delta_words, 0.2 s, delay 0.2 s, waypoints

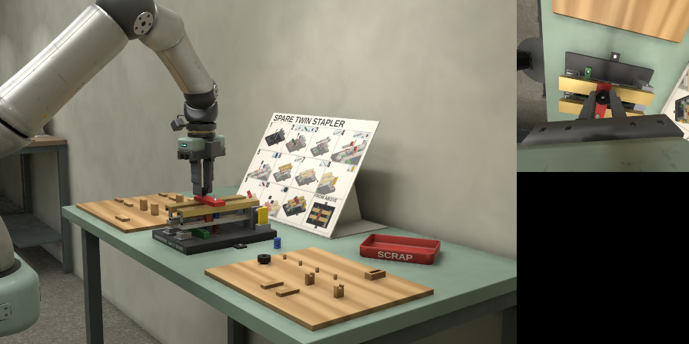R -129 259 1384, 0 100 0, 63 0 78, 24. Base. Camera 373, 0 16 99, 100 0 0

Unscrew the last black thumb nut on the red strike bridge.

R left 1 near 2 ccw 55 close 24 B500500500
